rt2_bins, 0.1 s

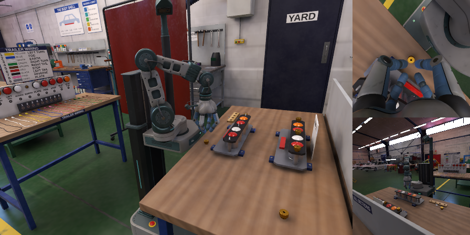R 263 -28 89, 0 1 -100, 1 100 1, 31, tips 0 -25 156, 25 0 156, 0 24 156, -25 0 156. Base. Camera 624 -943 524, -48 81 -35, 87 48 -7

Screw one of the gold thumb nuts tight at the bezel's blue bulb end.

0 128 128 127 127 127 130 195 128 128 128 128 128 128 128 128 128 128 128 128 128 128 128
